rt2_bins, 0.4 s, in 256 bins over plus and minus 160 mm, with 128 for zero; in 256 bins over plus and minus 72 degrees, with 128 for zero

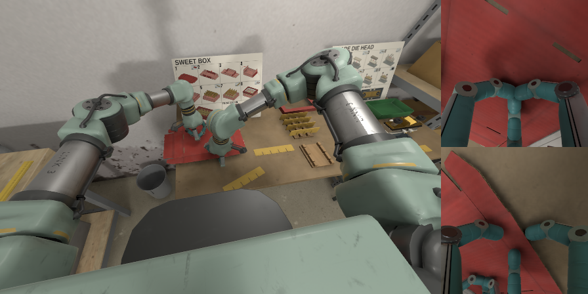R 454 -71 846, 17 1 -99, -50 86 -8, 33, tips 0 -25 132, 21 12 132, -21 12 132. L 577 11 840, -14 -14 -98, 48 85 -19, 0, tips 0 8 129, 7 -3 131, -6 -3 131. Base. Head -10 53. Camera 96 -13 1394, 59 -10 -80, -17 -99 0

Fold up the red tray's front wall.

0 137 128 140 128 120 128 196 128 128 128 127 128 128 128 128 128 128 128 128 128 128 128 228 128 117 119 114 135 112 141 136 113 128 128 128 128 128
